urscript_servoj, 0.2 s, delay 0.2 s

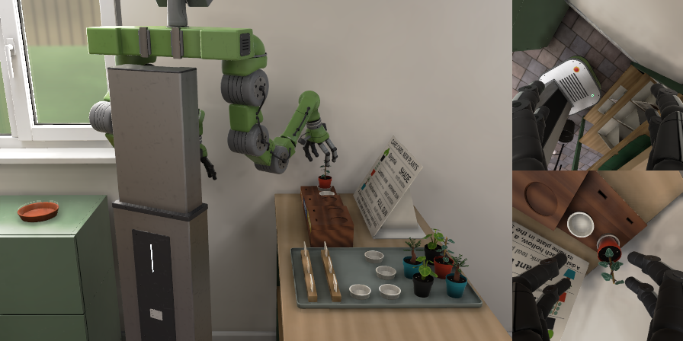R joints 8 5 37 85 122 139 51, 573 -293 191, 29 -13 -95, 43 90 1, 74, tips 19 -45 146, 18 45 146, -18 45 146, -18 -45 146. L joints -10 -50 71 90 123 144 -76, 340 150 117, 0 0 -100, 87 -49 0, 126, tips 18 74 147, 18 -74 147, -18 -74 147, -18 74 147. Torso joints 759. Base. Camera -1356 -904 797, 86 40 -31, 42 -91 -1
servoj([0.1481, 0.0932, 0.6416, 1.4755, 2.1227, 2.4234, 0.8935]) # right
rq_move(105) # right
set_thumb([0.019, -0.045, 0.146]) # right
set_index([0.018, 0.045, 0.146]) # right
set_middle([-0.018, 0.045, 0.146]) # right
set_ring([-0.018, -0.045, 0.146]) # right
servoj([-0.1799, -0.8732, 1.2365, 1.5764, 2.1452, 2.5177, -1.3288]) # left
rq_move(0) # left
set_thumb([0.018, 0.074, 0.147]) # left
set_index([0.018, -0.074, 0.147]) # left
set_middle([-0.018, -0.074, 0.147]) # left
set_ring([-0.018, 0.074, 0.147]) # left
set_torso([0.759])
set_base([0.000, 0.000, 0.0000])

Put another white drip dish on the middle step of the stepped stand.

servoj([0.3153, -0.0756, 0.7305, 1.5569, 2.1090, 2.5189, 0.6848]) # right
rq_move(104) # right
set_index([0.018, 0.046, 0.146]) # right
set_ring([-0.018, -0.046, 0.146]) # right
servoj([-0.1794, -0.8711, 1.2363, 1.5742, 2.1453, 2.5175, -1.3291]) # left
set_base([0.000, 0.000, 0.0005])
